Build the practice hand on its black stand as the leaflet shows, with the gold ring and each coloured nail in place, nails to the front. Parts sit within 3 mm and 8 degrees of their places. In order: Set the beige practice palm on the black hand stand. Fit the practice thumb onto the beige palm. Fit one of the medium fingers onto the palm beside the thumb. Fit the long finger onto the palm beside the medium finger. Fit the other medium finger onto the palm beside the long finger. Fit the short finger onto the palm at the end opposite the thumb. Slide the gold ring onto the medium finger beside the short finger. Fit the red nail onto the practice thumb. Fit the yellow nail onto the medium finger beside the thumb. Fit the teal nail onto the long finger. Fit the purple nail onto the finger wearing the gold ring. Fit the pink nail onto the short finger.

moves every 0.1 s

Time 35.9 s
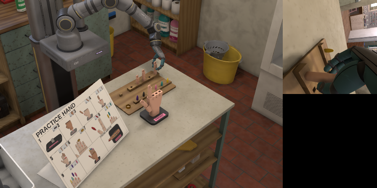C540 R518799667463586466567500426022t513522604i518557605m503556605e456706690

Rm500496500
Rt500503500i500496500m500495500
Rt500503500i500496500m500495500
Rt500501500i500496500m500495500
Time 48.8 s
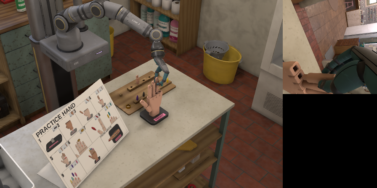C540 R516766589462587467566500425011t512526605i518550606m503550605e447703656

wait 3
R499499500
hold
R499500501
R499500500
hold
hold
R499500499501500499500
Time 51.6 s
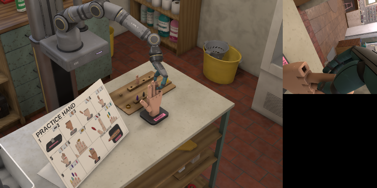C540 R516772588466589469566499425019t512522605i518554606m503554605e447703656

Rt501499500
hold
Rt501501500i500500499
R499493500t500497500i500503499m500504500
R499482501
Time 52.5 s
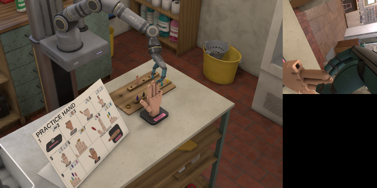C540 R514762594467589469566499425028t512519605i518560605m503560605e443695659

R476506556499500502500
R474518561
R474524561499500502500
R473527560500500502500
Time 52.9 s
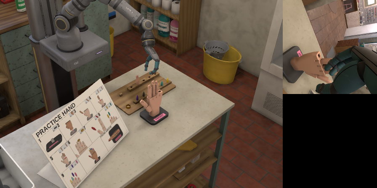C540 R506766613465588467566498425028t512519605i518560605m503560605e438685669

R474529559500500503500
R474532558
R476537555500500502500
R479542549
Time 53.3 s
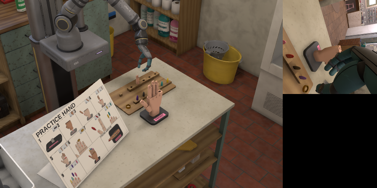C540 R497777634464587467567499426028t512519605i518560605m503560605e437683677

R483543538
R489540524500500501500
R494529512
R497517504
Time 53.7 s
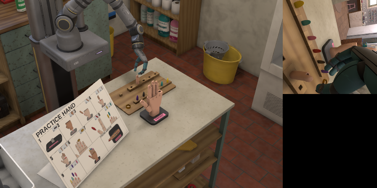C540 R493791644463586466567500426028t512519605i518560605m503560605e442687681

R499506500
hold
hold
hold
hold
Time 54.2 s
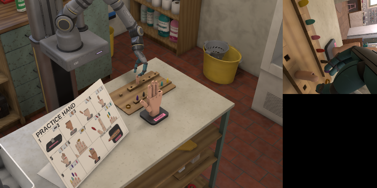C540 R493792644463586466567500426028t512519605i518560605m503560605e443688681

R500506499t500503500i500498500m500497500
R500513500t501505499i500499500m500498500
R500520500501499500500t501510498i500496499m501497499
R500522500t500502500i499500500m500499500
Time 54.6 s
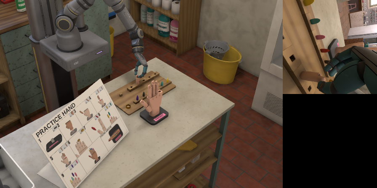C540 R493797645463587467567500426019t513525604i518557605m503557605e445690681

R499520500t500498500i500499500
R499517500
hold
hold
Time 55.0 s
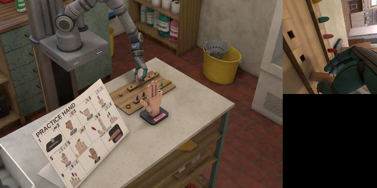C540 R493802645463587467567501426023t513522604i518557605m503557605e448694681

R499501499
Rt500501501i500499501m500497500
Rt500504501i500497501m500495500
Rt500504500i500496500m500495500
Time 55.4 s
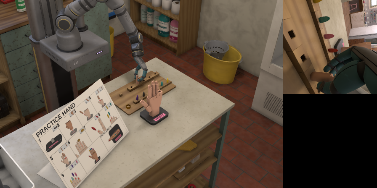C540 R493802645463587467567501426020t513523605i518556606m503555605e449694682

Rt500506500i500493500m500494500
Rt500506500i500493500m500494500
Ri500494500m500494500
Rt500503499i500497499m501499499
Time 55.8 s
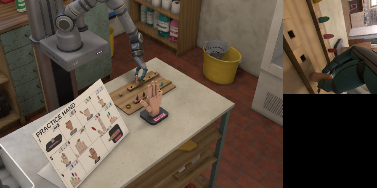C540 R493802645463587467567501426011t513526606i518551606m503549606e449694682

Rt501508497i499495498m501499498
R500499499t501510496i499495497m501498498
R500491499
R500481498i500494498m500497499
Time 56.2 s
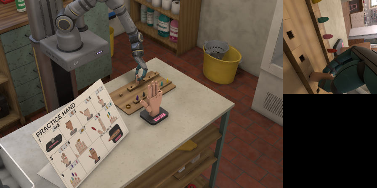C540 R493801645463587467568501426011t513527604i517551605m504550605e448693681

R502469494
R506460488
R512456477
R517456466
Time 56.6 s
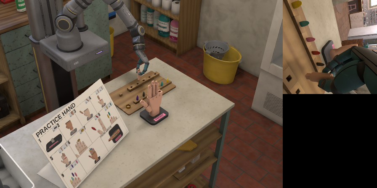C540 R495788640463587467568501426011t513527604i518551606m504550605e442687680

R522460457
R524463452
R526467450499501500500
R526469449
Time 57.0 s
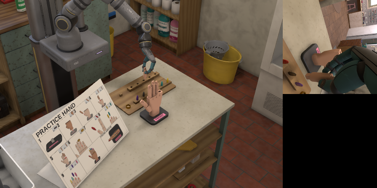C540 R504776624462587467567501426011t513527604i518551606m504550605e440686674

R527472448
R527473447
R527475446
R527478447
